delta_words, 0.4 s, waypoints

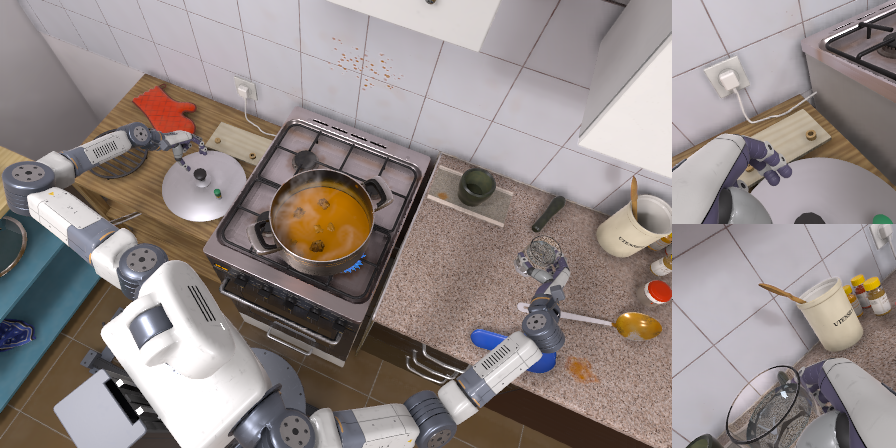R 549 984 421, -25 34 91, 96 0 27, 60, tips 14 12 124, 20 86 126, 4 88 125, -13 89 122, -27 89 109. L -407 1181 817, 30 94 -17, -50 0 -86, 60, tips 15 -9 124, 24 -84 125, 6 -85 125, -10 -40 66, -21 -39 59. Base. Camera 1326, 4 89 45, 100 -5 0

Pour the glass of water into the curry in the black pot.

R left 50 up 60 away 10 tipaway 0 close 15t504531494i500486500m500489499r500495500l500500500 L down 1 near 1 tipaway 0 open 1t500500500i499499501m500500500r500500500l500500500 B500500500
